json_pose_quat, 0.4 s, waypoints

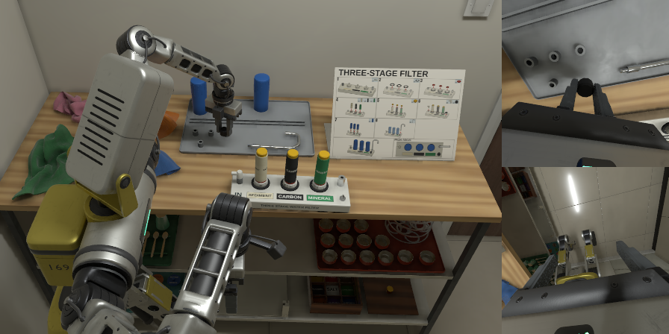R 309 -144 1113, 0 0 -100, 0 -100 0, 110. L 248 562 925, 0 0 -100, 89 -45 0, 28. Base. Camera 342 -675 1938, 0 72 -69, 100 1 1
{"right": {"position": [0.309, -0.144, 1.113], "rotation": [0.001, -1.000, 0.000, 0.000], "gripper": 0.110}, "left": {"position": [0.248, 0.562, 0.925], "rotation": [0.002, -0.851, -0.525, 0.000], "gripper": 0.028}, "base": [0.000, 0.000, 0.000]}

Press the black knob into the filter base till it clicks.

{"right": {"position": [0.309, -0.144, 1.112]}, "left": {"position": [0.248, 0.562, 0.924], "gripper": 0.019}, "base": [0.058, 0.000, 0.000]}
